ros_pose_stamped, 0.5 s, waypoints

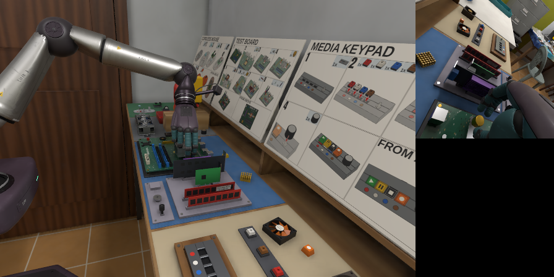R 597 -41 56, 0 0 -100, -22 -98 0, 24, tips 15 27 124, 24 66 125, 6 66 125, -10 40 66, -21 39 60. Base. Camera 404 -673 372, 34 86 -38, 94 -34 6
pose: {position: {x: 0.5973, y: -0.0415, z: 0.0557}, orientation: {x: 0.994, y: -0.109, z: -0.002, w: 0.001}}
gripper: {position: 0.0243}
thumb: {thumb_x: 0.0147, thumb_y: 0.0271, thumb_z: 0.1244}
index: {index_x: 0.0239, index_y: 0.0665, index_z: 0.1255}
middle: {middle_x: 0.0065, middle_y: 0.0664, middle_z: 0.1249}
ring: {ring_x: -0.0101, ring_y: 0.0402, ring_z: 0.0659}
little: {little_x: -0.0214, little_y: 0.0387, little_z: 0.0598}
base: {forward: 0.0000, left: 0.0000, turn_left: 0.000}

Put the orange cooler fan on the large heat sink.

pose: {position: {x: 0.5974, y: -0.0419, z: 0.0854}, orientation: {x: 0.994, y: -0.109, z: -0.001, w: 0.001}}
gripper: {position: 0.0244}
thumb: {thumb_x: 0.0148, thumb_y: 0.0271, thumb_z: 0.1244}
index: {index_x: 0.0238, index_y: 0.0671, index_z: 0.1255}
middle: {middle_x: 0.0064, middle_y: 0.0666, middle_z: 0.1250}
ring: {ring_x: -0.0102, ring_y: 0.0402, ring_z: 0.0658}
little: {little_x: -0.0212, little_y: 0.0387, little_z: 0.0599}
